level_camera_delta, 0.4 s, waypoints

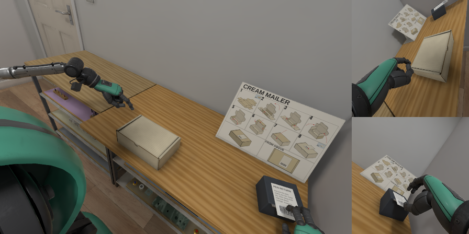R 384 469 186, 36 60 72, 25 -80 54, 34, tips 15 24 124, 23 74 125, 6 73 125, -10 40 65, -21 39 59. L -192 462 598, 16 99 4, -97 17 -19, 0, tips 33 -78 94, 29 -110 121, 5 -40 64, -10 -37 58, -22 -37 55. Base. Camera 1354, 9 62 78, 99 -14 0

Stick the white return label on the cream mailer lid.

R520495489506504498494t500501500i500496500m500497500r500501501l501500501 L500500500500500500500t500500501i500500500m500500501r500500500l500500500 B500500500
